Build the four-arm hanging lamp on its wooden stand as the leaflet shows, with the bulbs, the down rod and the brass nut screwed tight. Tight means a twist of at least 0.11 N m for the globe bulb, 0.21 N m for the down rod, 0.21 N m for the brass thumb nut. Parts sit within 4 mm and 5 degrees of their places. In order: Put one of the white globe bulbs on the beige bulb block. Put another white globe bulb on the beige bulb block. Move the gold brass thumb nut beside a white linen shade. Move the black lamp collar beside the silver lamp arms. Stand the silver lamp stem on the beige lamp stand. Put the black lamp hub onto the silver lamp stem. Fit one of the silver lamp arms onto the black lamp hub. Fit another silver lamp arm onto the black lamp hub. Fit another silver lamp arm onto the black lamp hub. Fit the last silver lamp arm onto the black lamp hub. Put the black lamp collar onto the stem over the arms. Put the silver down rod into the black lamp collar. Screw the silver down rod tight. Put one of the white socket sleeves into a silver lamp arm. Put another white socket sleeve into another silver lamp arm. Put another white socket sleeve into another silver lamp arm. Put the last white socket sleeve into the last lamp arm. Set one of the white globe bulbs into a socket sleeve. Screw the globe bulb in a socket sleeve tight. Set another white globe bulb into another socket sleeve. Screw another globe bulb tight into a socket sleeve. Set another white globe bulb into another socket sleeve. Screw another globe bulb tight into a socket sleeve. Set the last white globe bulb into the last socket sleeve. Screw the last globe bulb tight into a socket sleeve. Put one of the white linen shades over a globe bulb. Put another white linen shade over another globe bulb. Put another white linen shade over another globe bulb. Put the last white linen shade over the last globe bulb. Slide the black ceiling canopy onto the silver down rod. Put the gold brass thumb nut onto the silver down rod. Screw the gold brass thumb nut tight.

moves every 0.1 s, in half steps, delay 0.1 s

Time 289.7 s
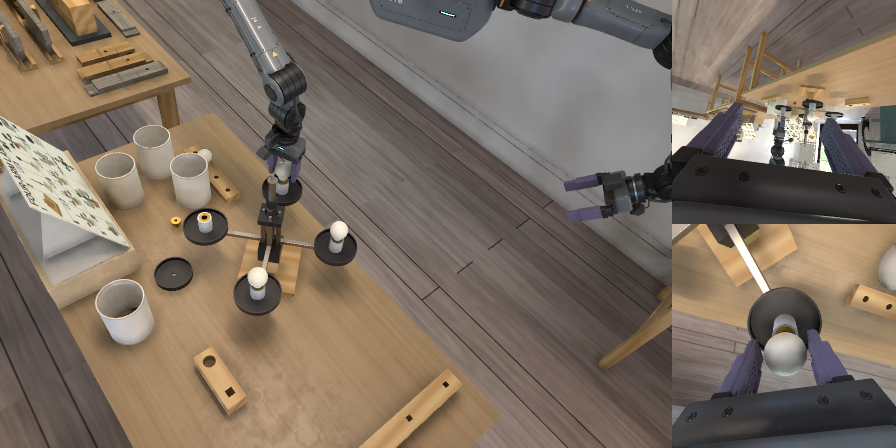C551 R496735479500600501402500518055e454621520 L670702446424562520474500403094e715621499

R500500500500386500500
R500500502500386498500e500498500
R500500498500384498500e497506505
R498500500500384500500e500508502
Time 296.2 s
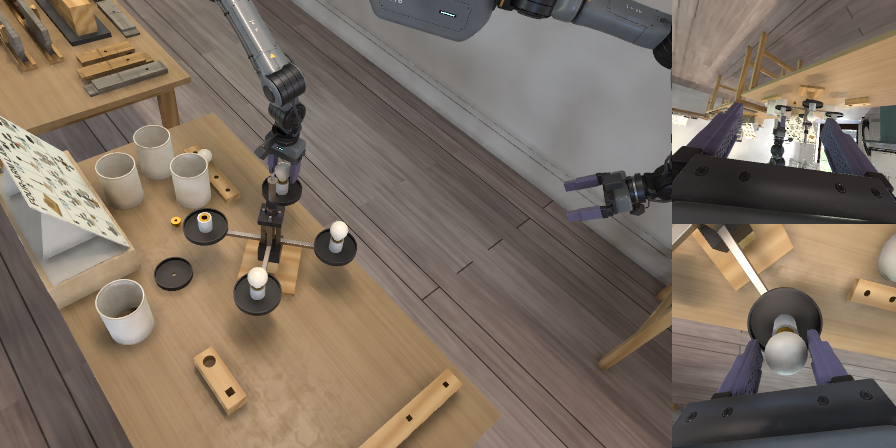C551 R496735479500600501403500525055e453625522 L670702446424562520474500403094e715621499

R500500500499382498500e507474487
R500500500498382500500e504480493
R500500500500382500500e503496497
R500500500500384498500e500500500
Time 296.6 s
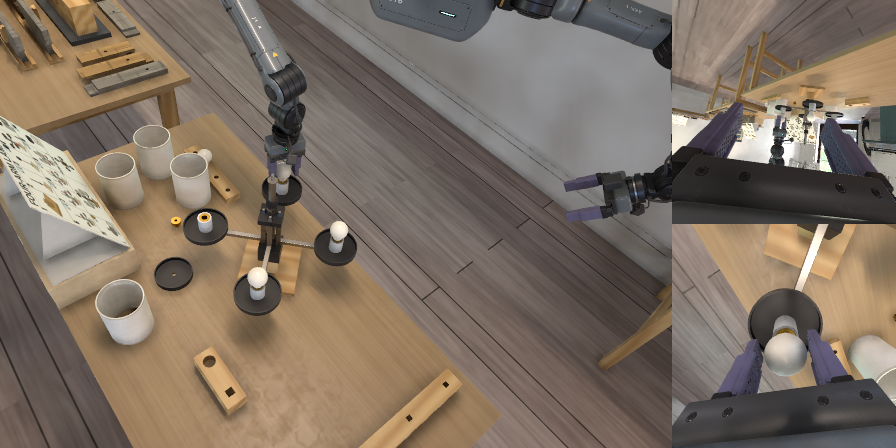C551 R496735479500600500420500440055e454621520 L670702446424562520474500403094e715621498

R500500500500384498500e500498500
R500500502500382500500e500500500
R500500500500382500500e500500500
R500502500500390498460
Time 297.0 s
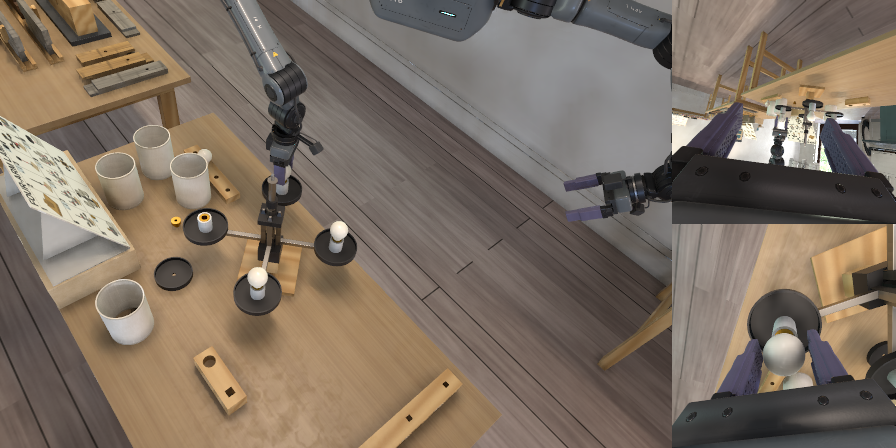C551 R496735479500600500497500400055e454621520 L670702446424562520474500403094e715621499

R500500500500434498460
R500498500500478500460
hold
hold
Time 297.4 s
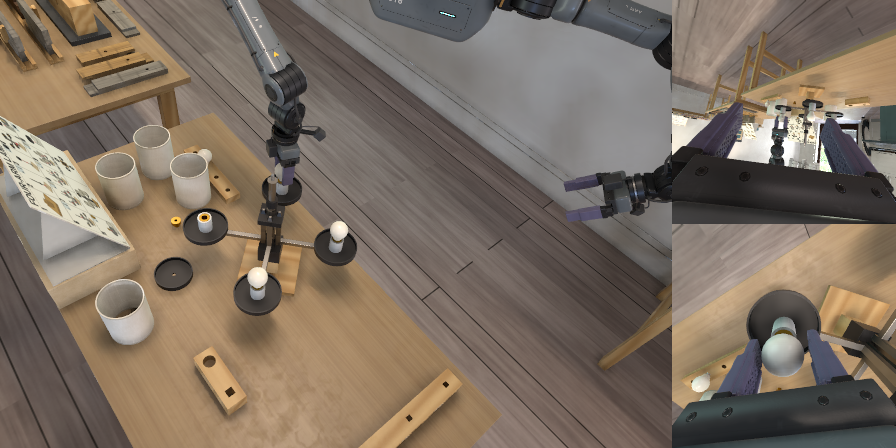C551 R496735479500600501537501407054e454620519 L670702446424562520474500403094e715621499

R500500498500500500460
R499500498500500500490
R499500498500500500490
R499500498500508500490
